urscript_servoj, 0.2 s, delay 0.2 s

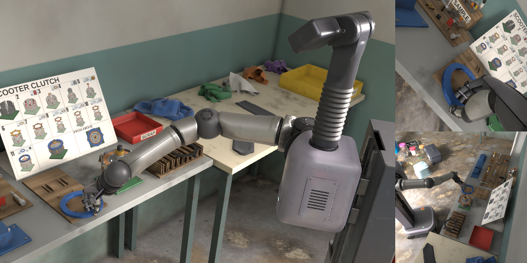R joints 89 10 61 57 65 62 -85, 652 -62 20, 0 0 -100, 85 -53 0, 11, tips 12 27 104, 20 51 105, 5 51 105, -8 34 53. Torso joints 761. Base. Camera 219 1015 919, 12 -88 -47, -98 -18 10
servoj([1.5504, 0.1810, 1.0595, 0.9952, 1.1308, 1.0738, -1.4914])
rq_move(219)
set_thumb([0.012, 0.027, 0.104])
set_index([0.020, 0.051, 0.105])
set_middle([0.005, 0.051, 0.105])
set_ring([-0.008, 0.034, 0.053])
set_torso([0.761])
set_base([0.000, 0.000, 0.0000])

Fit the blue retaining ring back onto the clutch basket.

servoj([1.6021, 0.2084, 1.0697, 1.0504, 1.1499, 1.1069, -1.4995])
rq_move(255)
set_thumb([0.015, 0.048, 0.096])
set_index([0.018, 0.041, 0.102])
set_middle([0.004, 0.042, 0.101])
set_ring([-0.008, 0.034, 0.051])
set_base([0.000, 0.000, -0.0002])
